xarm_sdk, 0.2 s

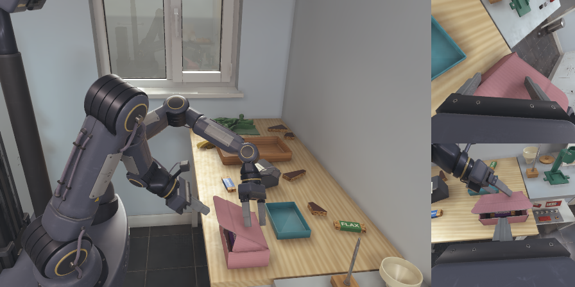R 412 -15 154, 77 -5 -63, -6 -100 0, 0. L 574 -16 88, -3 -65 -76, -66 -56 50, 97. Base. Camera 287 -776 736, 18 89 -42, 98 -18 3
right.set_servo_cartesian([412.0, -14.8, 153.5, -179.8, -50.9, -3.9])
right.set_gripper_position(0)
left.set_servo_cartesian([574.1, -16.1, 88.3, 146.5, -24.4, -34.7])
left.set_gripper_position(753)
base.move(0.0, 0.0, 0.0)

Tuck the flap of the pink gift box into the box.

right.set_servo_cartesian([425.1, 13.7, 170.4, -179.9, -45.5, -3.0])
left.set_servo_cartesian([574.2, -15.9, 87.8, 146.7, -24.4, -34.8])
